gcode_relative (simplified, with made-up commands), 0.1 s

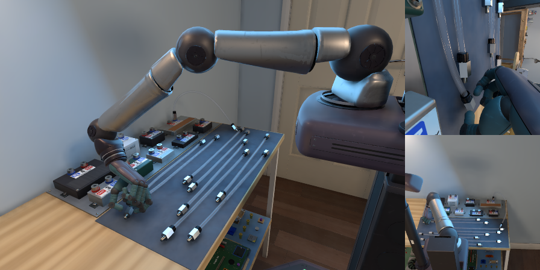R 511 318 11, -17 63 -76, -91 -39 -12, 16, tips 17 25 107, 17 69 108, 6 43 74, -10 40 66, -22 39 59. Base. Camera 85 650 451, 46 -79 -40, -87 -49 -3

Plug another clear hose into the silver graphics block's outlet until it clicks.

G91 G1 X0.4 Y0.5 Z-0.1 A0.0 B0.0 C0.0 S16.0
